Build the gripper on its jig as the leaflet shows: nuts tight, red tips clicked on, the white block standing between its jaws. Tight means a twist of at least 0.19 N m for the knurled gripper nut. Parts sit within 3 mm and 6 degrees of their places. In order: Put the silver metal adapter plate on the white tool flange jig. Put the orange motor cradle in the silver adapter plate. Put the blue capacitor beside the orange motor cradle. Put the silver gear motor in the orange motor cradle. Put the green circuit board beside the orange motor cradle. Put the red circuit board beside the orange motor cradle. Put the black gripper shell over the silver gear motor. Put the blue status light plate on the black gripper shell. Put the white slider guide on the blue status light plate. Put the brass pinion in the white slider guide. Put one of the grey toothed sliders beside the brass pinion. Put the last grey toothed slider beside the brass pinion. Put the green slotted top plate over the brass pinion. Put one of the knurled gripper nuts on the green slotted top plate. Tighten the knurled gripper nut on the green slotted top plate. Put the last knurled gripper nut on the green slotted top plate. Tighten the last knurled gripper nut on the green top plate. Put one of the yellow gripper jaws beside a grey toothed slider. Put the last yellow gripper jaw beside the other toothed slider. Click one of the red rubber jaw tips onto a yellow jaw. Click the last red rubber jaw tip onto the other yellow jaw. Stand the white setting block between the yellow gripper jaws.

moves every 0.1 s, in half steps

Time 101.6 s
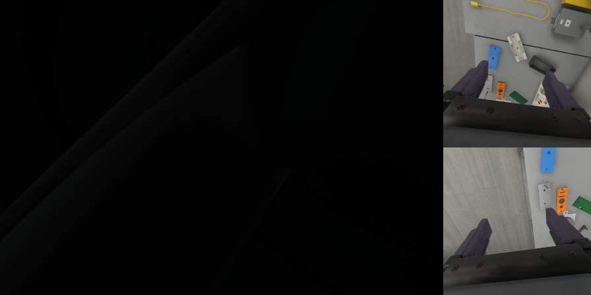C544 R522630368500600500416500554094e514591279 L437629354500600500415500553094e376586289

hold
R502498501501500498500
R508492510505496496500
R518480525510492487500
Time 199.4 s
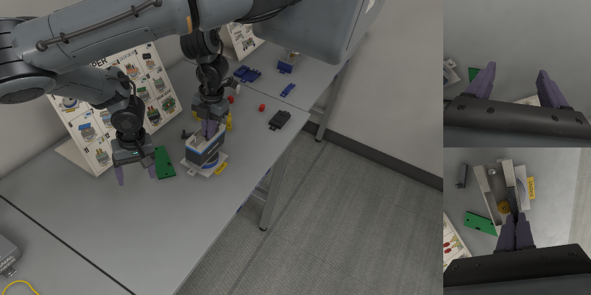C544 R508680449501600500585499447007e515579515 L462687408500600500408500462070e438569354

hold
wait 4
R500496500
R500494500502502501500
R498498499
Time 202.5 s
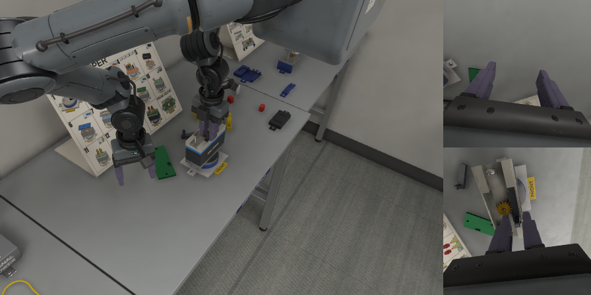C544 R508680449500600500584500446022e515580515 L462687408500600500408500462070e438569354

R478458531500512500500
R467476550500524500500
R454510570500536500500
R447540585500542500500e531500545
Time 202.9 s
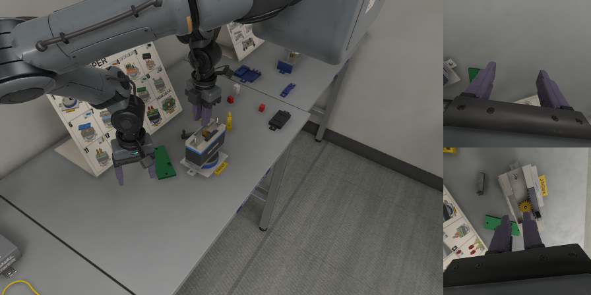C544 R501676459500600500574500432022e518576524 L462687408500600500408500462070e438569354

R444556587500546500500
R448568581500544500500
R460580565500540500500
R473582544500532500500
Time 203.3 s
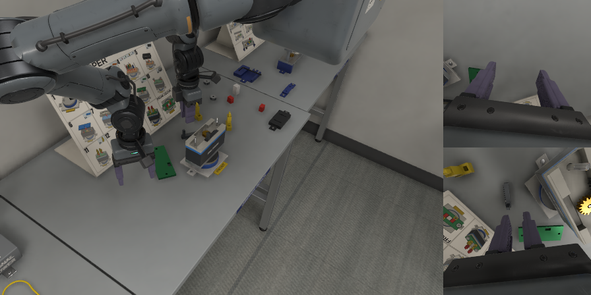C544 R490691477501600500547499412022e525581528 L462687408500600500408500462070e438569354

R484568523499518502500
R493544507
R499520502
hold
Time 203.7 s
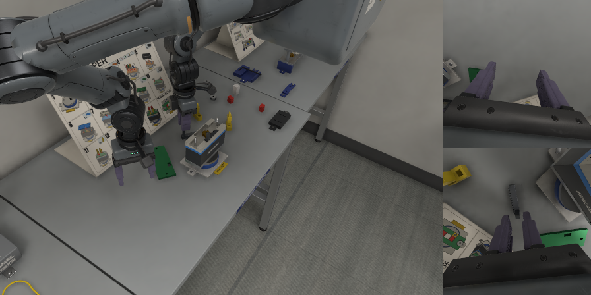C544 R488701480501600499540499408022e526587525 L462687408500600500408500462070e438569354

hold
R501520498500498500500e494504487
R501540498
R501540498500498500500
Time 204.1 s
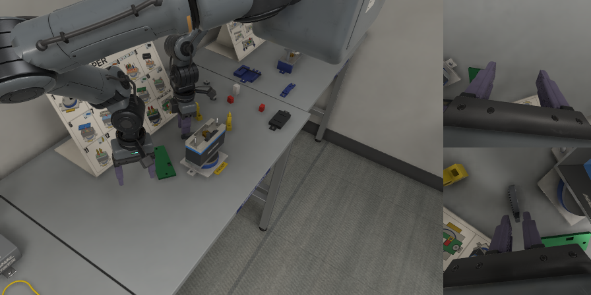C544 R488706480500600499541499409022e526588523 L461686408500600500408500462070e438569354

R500530500
R499516502
hold
R500500500
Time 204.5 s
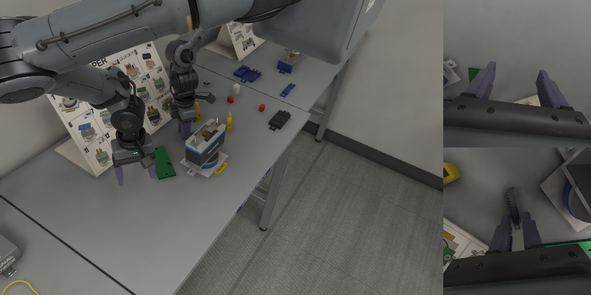C544 R488710480501600499542499409022e526590521 L462687408500600500408500462070e438569354

hold
R500500500500500500478
R500500500
hold
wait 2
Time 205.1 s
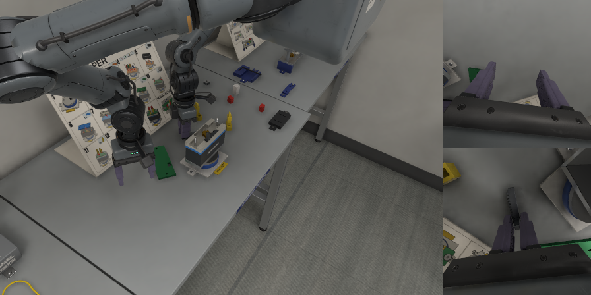C544 R488710480501600499541499409008e526590521 L462687408500600500408500462070e438569354

hold
hold
hold
R500496500
R500482500
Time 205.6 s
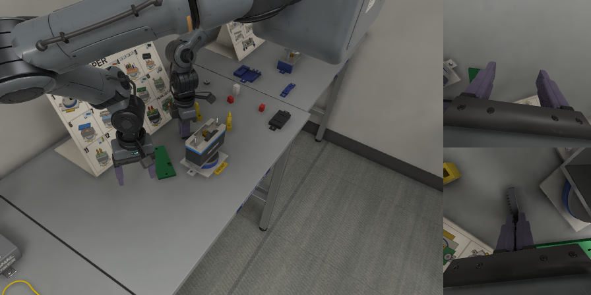C544 R488709480500600499542499409007e526590521 L462687408500600500408500462070e438569354

R500466500500494500500
R504454498500464500500
R507448493500430500500e473450516
R508454491500412500500e465444507
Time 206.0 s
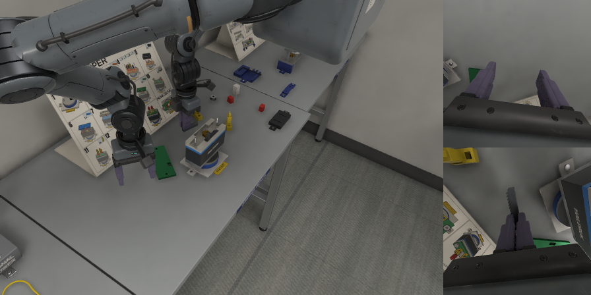C544 R489699479500600499571500430007e523583525 L462687408500600500408500462070e438569354

R508464491501406498500
R510470492501402498500e481468500
R511470490500402500500
R512470488500404500500e491476504
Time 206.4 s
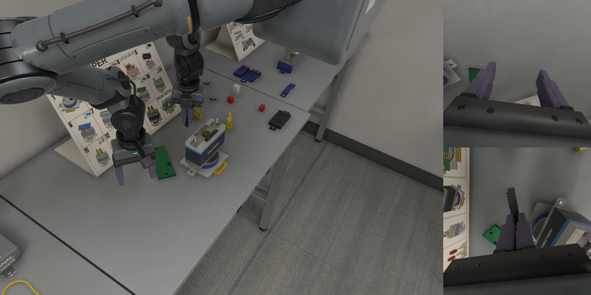C544 R491692477500600500600500497007e518574525 L462687408500600500408500462070e438569354

R510472487500404500500e492480502
R513474487500402500500e493482503
R516474486500402500500e490478501
R515474483500404500500e493482500
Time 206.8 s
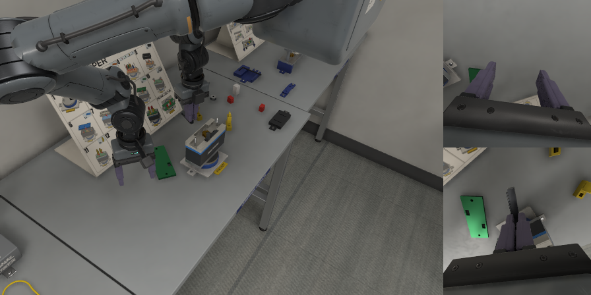C544 R494686474500600501576500565007e517569526 L462687408500600500408500462070e438569354

R515476483500404500500e496488500
R515476483500402500500e494486499
R515476483500402500500e487478494
R518478483500402500500e490482496
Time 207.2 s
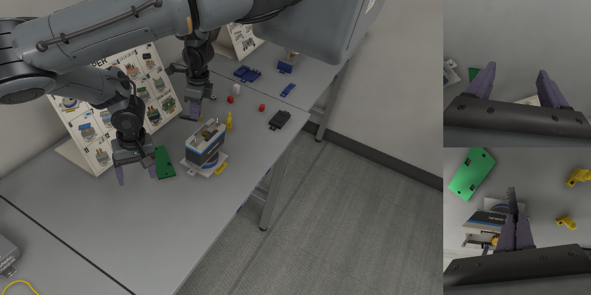C544 R497681470499600500511500599007e515566526 L462687408500600500408500462070e438569354

R518478483500402500500e488478493
R518478483500404500500e493486496
R516478482500404500500e491484492
R521480478501406498500e483478482
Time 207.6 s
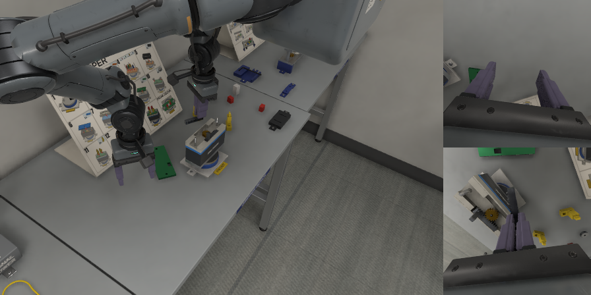C544 R501676466499600500441499581007e513562524 L462687408500600500408500462070e438569354

R525486475501414498500e490494486
R520506479498442499500e499516490
R512524488500474500500e501522491
R506518494500490500500
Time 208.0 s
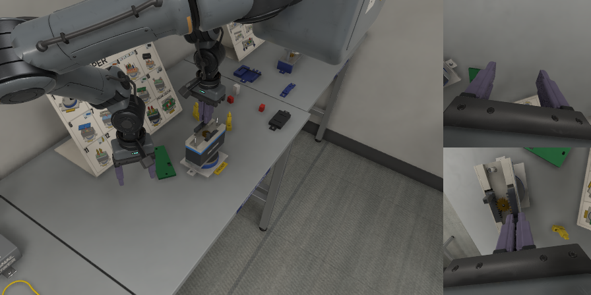C544 R505678462500600500416500554007e511563521 L462686408500600500408500462070e438569354

R502506497
hold
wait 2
R500502500
R500504500
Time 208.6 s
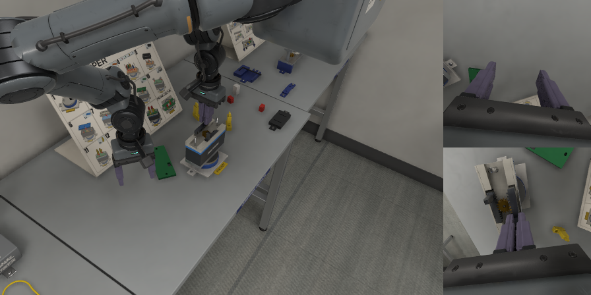C544 R505679462500600500415500553007e511564521 L462687408500600500408500462070e438569354

R500506500
R500508500e509518505
R500510500e514524508
R500510500e512522507
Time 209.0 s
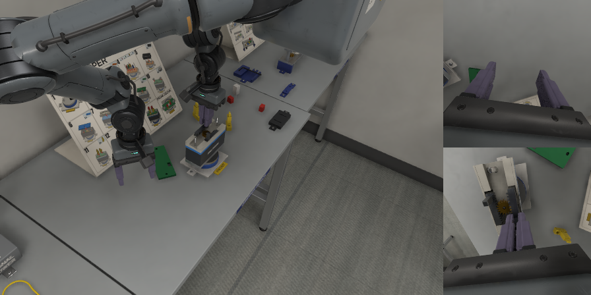C544 R505681462500600500415500553007e513567522 L462686408500600500408500462070e438569354

R497510501
R500510500
R500508500
R500508500
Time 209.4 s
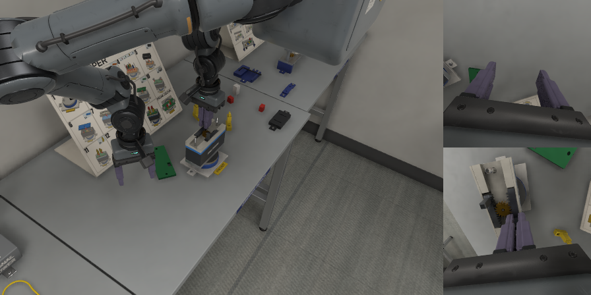C544 R505683462500600500416500554007e514570522 L462687408500600500408500462070e438569354

R500506500
hold
R500500500
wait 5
R502500501500502500533
hold
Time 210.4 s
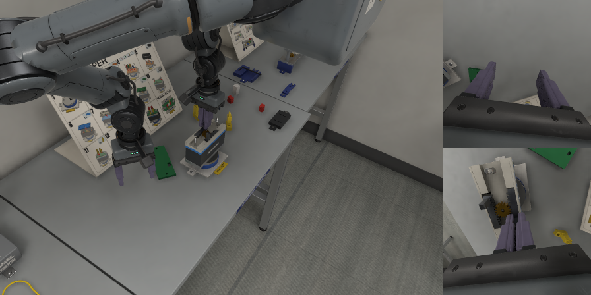C544 R505683462500600500416500554007e514570522 L462687408500600500408500462070e438569354

R500500500500500500500
hold
hold
hold
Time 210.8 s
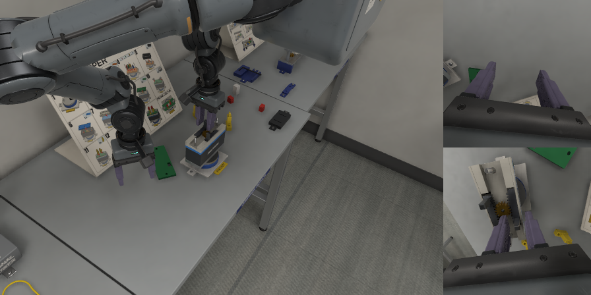C544 R505683462500600500416500554036e514570522 L462687408500600500408500462070e438569354

hold
hold
R501488503 L501490503
R500466507 L502474508
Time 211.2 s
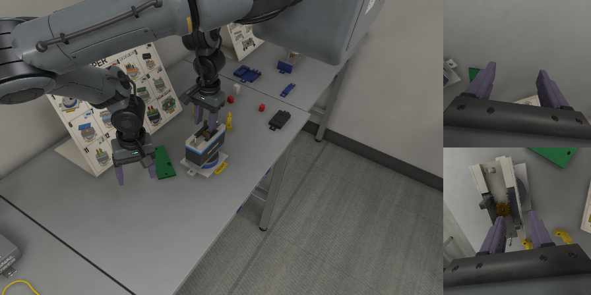C544 R505682462500600500416500554040e514569522 L462686408500600500407500462070e438569354

R499458528 L505476526
R499468558 L512498550
R499492589 L519524575
R499514608e565496578 L525542593e501542602
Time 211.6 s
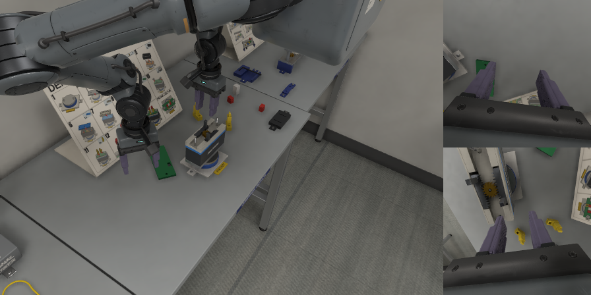C544 R505676474500600500416500554040e519562532 L464685418500600500407500462070e437571363

R500528618e583512579 L527550601e510546612
R502532621e588516571 L527552604e523550608
R498532621e582512558 L524556597e532550600
R499534619e577514547 L522562586e540548588
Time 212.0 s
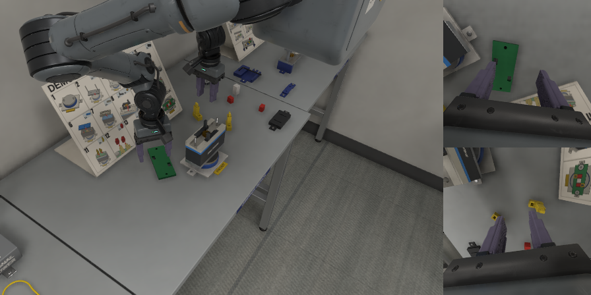C544 R505683500500600500416500554040e537565548 L470697440500600500408500462070e442582387

R499532619e565506536 L515560563e539542566
R499532619 L508552533
R497532618e544504520 L501534510
R497532618e541514514 L499514502
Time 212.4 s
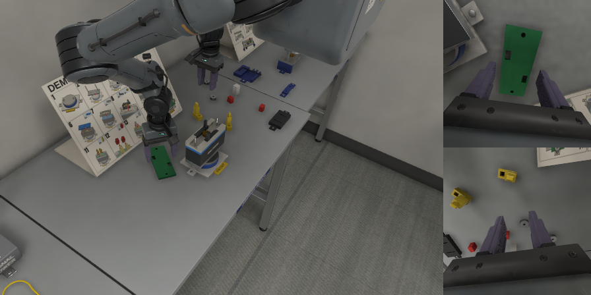C544 R505690527500600500416500554040e549566554 L472708449500600500408500462070e449590397

R499532619e526514507
R498530621
R498534614
R499542605
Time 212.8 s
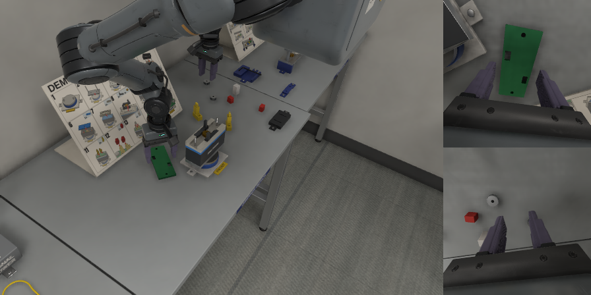C544 R505697553500600500416500554040e552570554 L472708449500600500408500462070e449590397

R499548577 L500500500
R500548542
R499536516
R500518504
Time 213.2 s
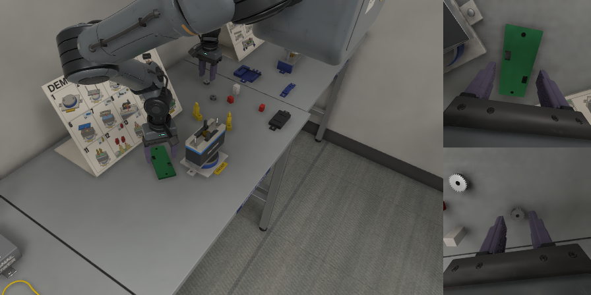C544 R505707565500600499416500554040e548578549 L472708449500600500408500462070e449590397

hold
hold
hold
R499500497500498500500 L500514500
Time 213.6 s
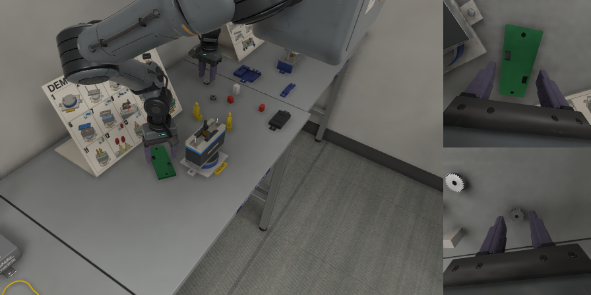C544 R505707565500600500416500554040e548578549 L472708449500600500408500462070e449590397

L502524501
L503524499500498500500
L501518498
R500500500 L500510500
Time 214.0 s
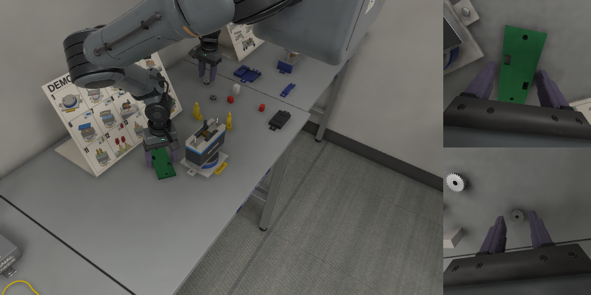C544 R505707565500600500415500553040e548578549 L472713449500600500408500461070e452593398

hold
hold
hold
L500500500500500500476
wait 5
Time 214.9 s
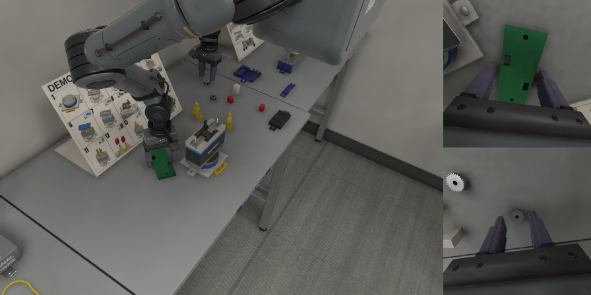C544 R505707565500600500415500553040e548578549 L472714450500600500408500461070e452593398

hold
hold
hold
hold
R500508500 L500490500
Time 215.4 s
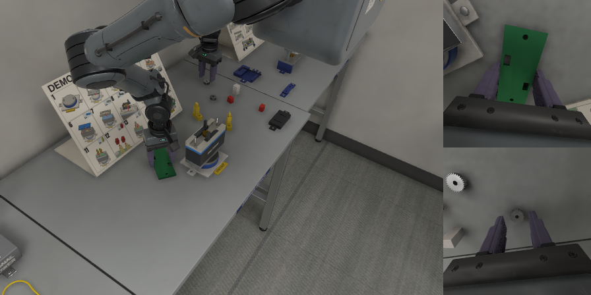C544 R505707565500600500415500553040e548578549 L472714450500600500408500461056e452593398

R500522500 L500476500
R499528497 L500452500500504500500
R498524499 L504422500500510500500e468456492
R500516500 L512402503500524500500e463442498
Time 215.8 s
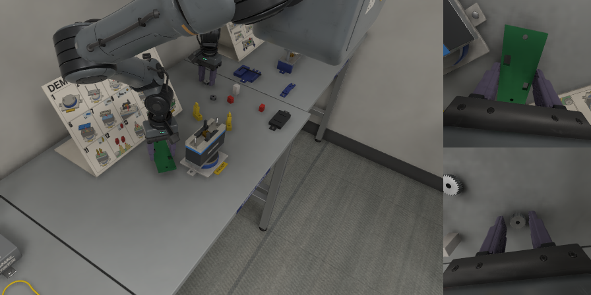C544 R505713564500600500415500553040e546583545 L473703450500600501407500464056e447587396

L523394505498548499500e466436509
L541396506498562499500e474438524
L559402511500566500500e486446538
L579420513500568500500e501460555
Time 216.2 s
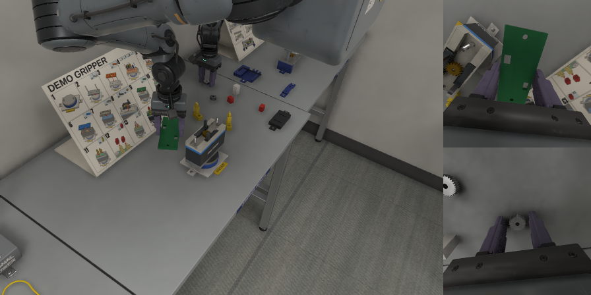C544 R505713565500600500415500553040e546583545 L481680451500600501400500506056e441574400

R500500500 L597440518498568499500e520476574
L599462519498560499500e531492576
L587484516500546500500e537502570
L564506511500528500500
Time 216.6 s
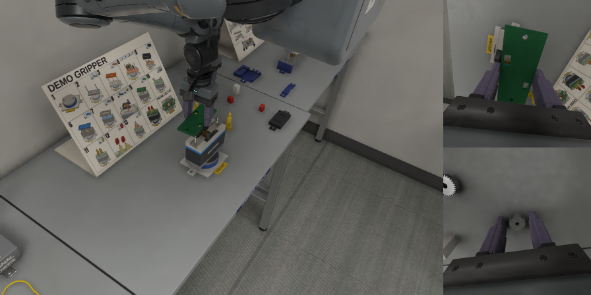C544 R505713565500600500415500553040e546583544 L502671455500600500412500548056e447571416

L536524506500512500500
L515526502500504500500
hold
hold
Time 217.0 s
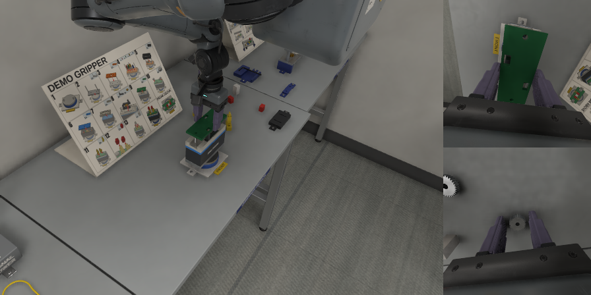C544 R505713565500600500415500553040e546583545 L507676455500600500416500554056e451575419

hold
L500500500
L500502500
L500506500
L500508500
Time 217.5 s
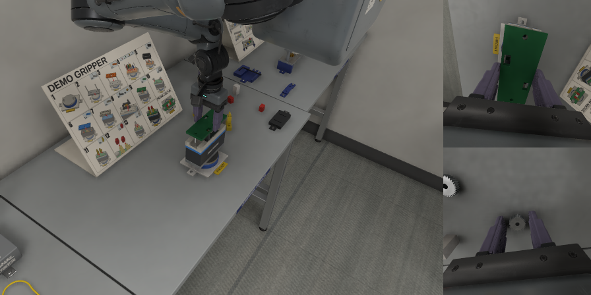C544 R505713565500600500415500553040e546583544 L507676455500600500415500553056e451575419

L500508500
L500508500
L500508500
L500510500
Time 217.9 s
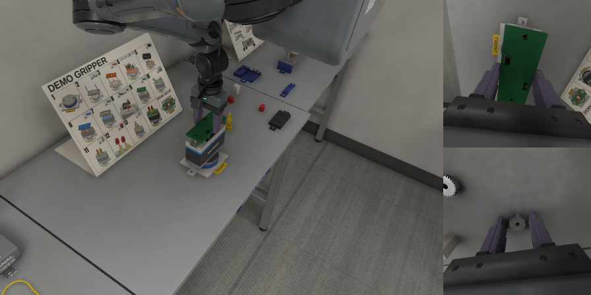C544 R505713565500600500415500553040e546583544 L507678455500600500415500553056e451576419

L500510500
L500508500
L499508502
L499508502
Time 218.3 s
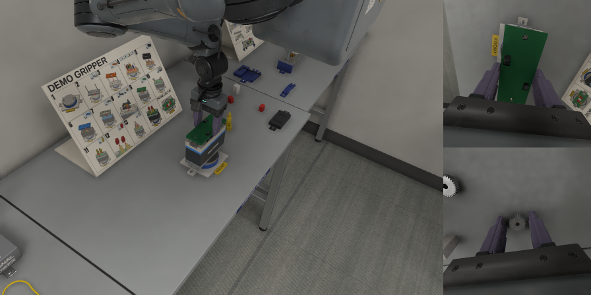C544 R505713565500600500415500553040e546583544 L507681455500600500415500553056e452577419

L500508500
L500510500
L500510500
L500508500
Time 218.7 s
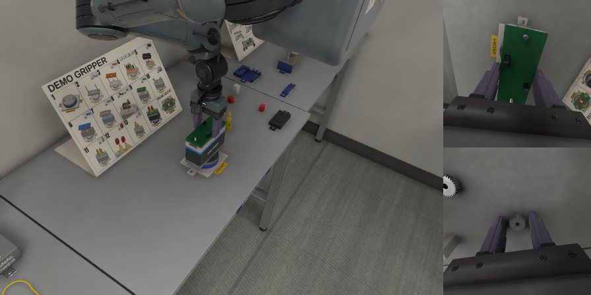C544 R505713565500600500415500553040e546583544 L507683456500600500415500553056e452579419

L500506500
hold
hold
R500500500500500500476 L500500500500500500510
L500500500500500500509
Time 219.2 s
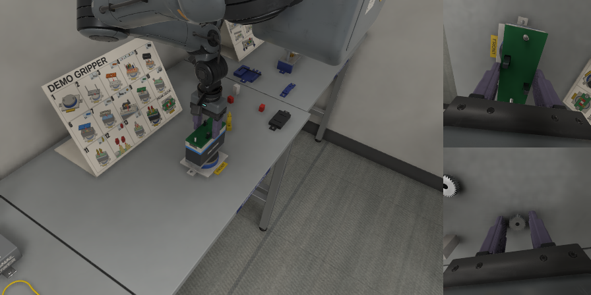C544 R505713565500600500415500553040e546583544 L507684456500600500415500553056e453579419

hold
hold
hold
hold
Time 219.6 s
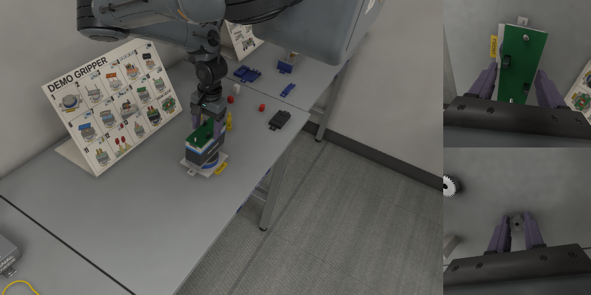C544 R505713565500600500415500553025e546583544 L507684456500600500415500553065e453579419

hold
hold
R500498500 L498496499
R500484500 L498478496
R499464497 L493458489
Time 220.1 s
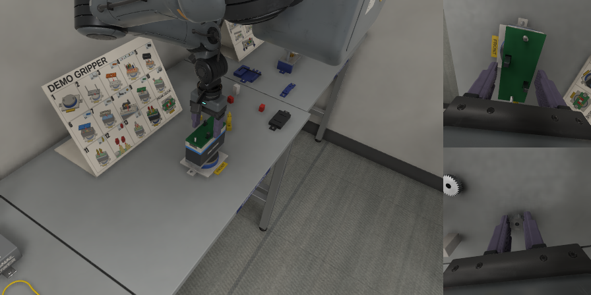C544 R505711564500600500415500553025e546582546 L506680455500600500415500553065e452578418

R498438480500498500500 L476450466e466464475
R497422456500492500500 L460456440e453460447
R495428424500482500500 L447472415e448466421
R495444398498474499500 L441488402e448472397
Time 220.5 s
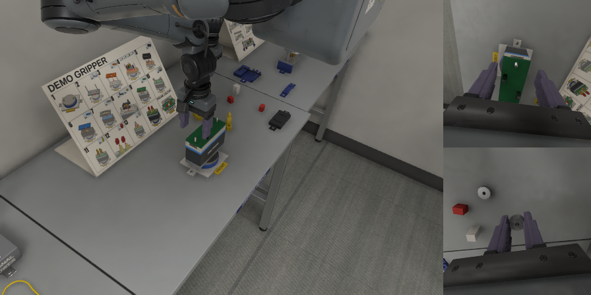C544 R504696552499600501411499545025e552569554 L497672440500600500415500553065e442570407

R496460385498468499500 L438496396e454472384
R494468381498464499500 L435496396e463468374
R495472379499462497500 L437496400e478484350
R495472379500462500500 L437496397e494484339
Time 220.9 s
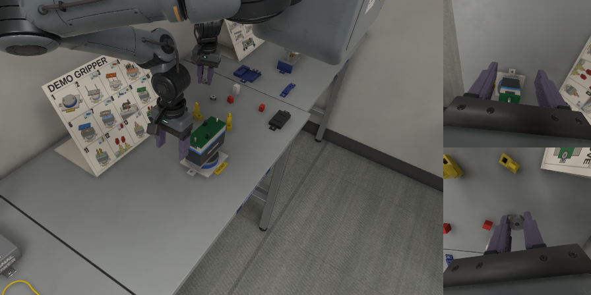C544 R503688526500600500402500519025e547564554 L482671418500600500415500553065e434565378

R495474379500462500500 L438496396e513482331
R494472381500464500500 L437496400e528476336
R494472381500464500500 L440498404e543476350
R496472380498462499500 L446502412e550478373
